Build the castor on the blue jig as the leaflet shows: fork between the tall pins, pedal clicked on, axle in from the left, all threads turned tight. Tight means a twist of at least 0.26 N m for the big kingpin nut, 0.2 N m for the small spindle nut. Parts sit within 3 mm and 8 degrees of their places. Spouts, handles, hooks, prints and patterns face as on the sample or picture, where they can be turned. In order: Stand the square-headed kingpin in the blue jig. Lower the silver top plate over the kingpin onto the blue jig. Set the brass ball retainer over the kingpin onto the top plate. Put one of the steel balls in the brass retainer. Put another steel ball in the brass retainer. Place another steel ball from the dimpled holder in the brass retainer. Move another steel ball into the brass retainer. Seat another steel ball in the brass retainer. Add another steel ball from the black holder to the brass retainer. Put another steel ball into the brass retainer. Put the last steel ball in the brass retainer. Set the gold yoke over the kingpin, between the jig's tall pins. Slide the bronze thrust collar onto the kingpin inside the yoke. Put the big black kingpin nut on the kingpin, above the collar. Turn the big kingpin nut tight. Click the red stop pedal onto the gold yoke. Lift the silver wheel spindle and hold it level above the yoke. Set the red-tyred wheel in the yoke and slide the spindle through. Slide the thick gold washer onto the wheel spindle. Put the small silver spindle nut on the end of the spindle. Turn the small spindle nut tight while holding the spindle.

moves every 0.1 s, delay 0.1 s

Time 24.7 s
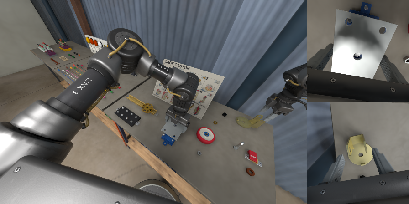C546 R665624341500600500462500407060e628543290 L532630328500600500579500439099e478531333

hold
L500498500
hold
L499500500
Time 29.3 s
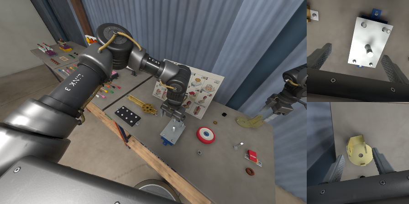C546 R665625342500600500462500407060e628543291 L524626337500600500578500438103e469527337

L464507539
L464507539
L463507540
L464507540501501500500
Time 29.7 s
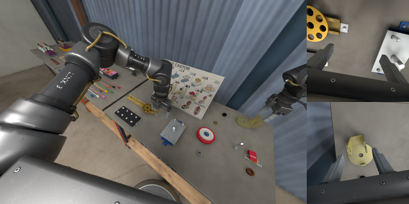C546 R665625342500600500462500407060e628543290 L510629353500600500578500437101e457529341

L464508539
L467512536e481516506
L472516531500501500500
L481518521
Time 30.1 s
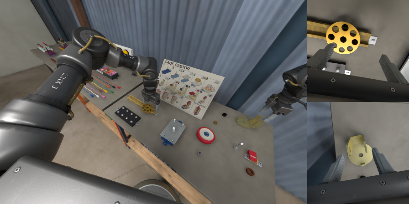C546 R665625342500600500462500407060e629543290 L495632369500600500577500436101e447532343

L490516511e496516503
L497509503
hold
hold
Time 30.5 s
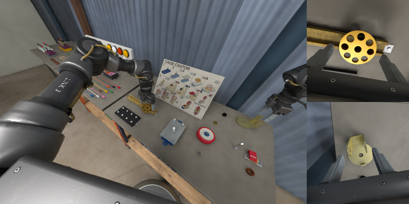C546 R665625342500600500462500407060e629543290 L490639374500600500576500435101e445539344

hold
hold
L500506501
L500511501
